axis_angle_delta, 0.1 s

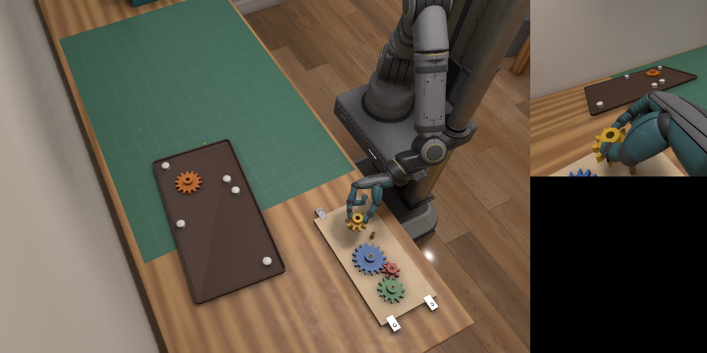R 380 312 98, 59 56 -58, 69 -73 0, 10, tips 13 23 104, 13 54 105, 6 38 53. Base. Camera 784 670 1010, -24 -50 -83, -89 45 -1

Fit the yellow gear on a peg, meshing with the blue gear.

position: -3.5 2.4 -2.2; rotation: 0.04 0.08 1.00 1.7; gripper: 0.0; thumb: 0.1 1.0 -0.3; index: 0.1 -1.1 -0.3; middle: 0.0 0.0 0.0
base: 0.0 0.0 0.0
